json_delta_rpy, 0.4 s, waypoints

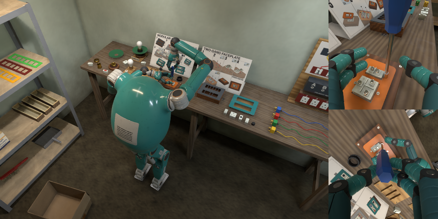R 455 26 1039, -1 6 -100, -85 53 4, 12, tips 0 -15 145, 12 17 146, -12 11 146. L 456 37 914, 38 -87 -33, -92 -40 -1, 50, tips 0 34 145, 12 -33 147, -12 -33 146. Base. Camera -874 -666 2171, 59 34 -73, 50 -87 0

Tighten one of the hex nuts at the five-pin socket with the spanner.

{"right": {"position": {"x": 1.9, "y": -2.1, "z": -0.3}, "rotation": {"roll": -0.1, "pitch": 0.9, "yaw": -39.3}, "grip": 0.00, "thumb": {"thumb_x": 0.0, "thumb_y": 16.7, "thumb_z": -7.8}, "index": {"index_x": 0.0, "index_y": -17.8, "index_z": -7.5}, "middle": {"middle_x": 0.0, "middle_y": -9.9, "middle_z": -4.5}}, "left": {"position": {"x": 0.1, "y": 0.0, "z": 0.2}, "thumb": {"thumb_x": 0.0, "thumb_y": 0.1, "thumb_z": 0.1}, "index": {"index_x": 0.0, "index_y": -0.1, "index_z": -0.1}, "middle": {"middle_x": 0.0, "middle_y": -0.1, "middle_z": -0.1}}, "base": {"forward": -0.1, "left": -0.2, "turn_left": 0.0}}
